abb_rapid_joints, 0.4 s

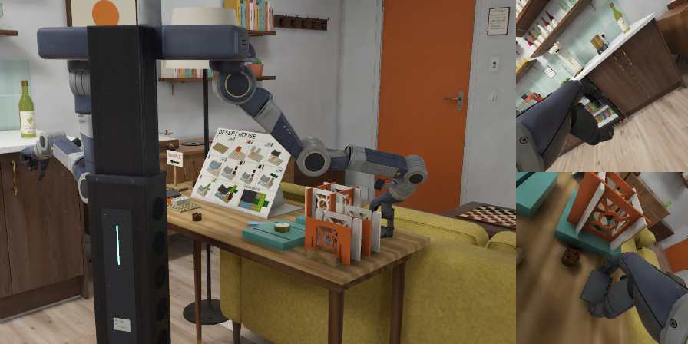R joints 61 51 14 27 23 -92 -113, 378 -591 17, 0 0 -100, 74 67 0, 61, tips 15 8 124, 24 84 125, 6 84 125, -10 40 65, -22 39 59. L joints -1 -3 63 108 4 -43 -2, 303 598 144, 22 39 -89, -45 -77 -45, 46, tips 15 -16 124, 24 -77 126, 6 -78 126, -10 -40 66, -21 -39 59. Torso joints 631. Base. Camera -1266 -660 523, 94 27 -20, 27 -96 0
T_ROB_R: MoveAbsJ [60.8,51.4,14.5,27.3,23.0,-92.0,-113.1], vmax, fine, tool0;
T_ROB_R: g_MoveTo 60.6;
T_ROB_R: Set_thumb [15.0,8.5,124.2];
T_ROB_R: Set_index [23.7,83.9,125.2];
T_ROB_R: Set_middle [6.4,84.2,125.1];
T_ROB_R: Set_ring [-9.6,40.1,65.5];
T_ROB_R: Set_little [-21.5,39.3,59.1];
T_ROB_L: MoveAbsJ [-0.6,-3.0,62.5,108.3,4.4,-43.3,-2.1], vmax, fine, tool0;
T_ROB_L: g_MoveTo 46.5;
T_ROB_L: Set_thumb [14.6,-15.9,124.4];
T_ROB_L: Set_index [23.9,-77.2,125.7];
T_ROB_L: Set_middle [6.4,-77.6,125.6];
T_ROB_L: Set_ring [-10.2,-40.4,65.7];
T_ROB_L: Set_little [-21.3,-39.4,59.5];
Set_torso [630.5];
Set_base [0.0,0.0,0.0];

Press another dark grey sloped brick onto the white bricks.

T_ROB_R: MoveAbsJ [60.4,51.0,14.6,30.7,23.2,-94.5,-111.7], vmax, fine, tool0;
T_ROB_R: g_MoveTo 43.1;
T_ROB_R: Set_thumb [17.2,43.7,118.2];
T_ROB_R: Set_index [22.7,64.5,123.1];
T_ROB_R: Set_middle [6.1,66.9,121.9];
T_ROB_R: Set_ring [-9.5,40.1,60.2];
T_ROB_R: Set_little [-21.0,39.3,54.9];
T_ROB_L: MoveAbsJ [-0.6,-3.0,62.5,108.3,4.5,-43.3,-2.1], vmax, fine, tool0;
T_ROB_L: g_MoveTo 46.2;
T_ROB_L: Set_thumb [14.8,-16.7,125.1];
T_ROB_L: Set_ring [-10.5,-41.0,64.8];
T_ROB_L: Set_little [-20.7,-39.5,58.9];
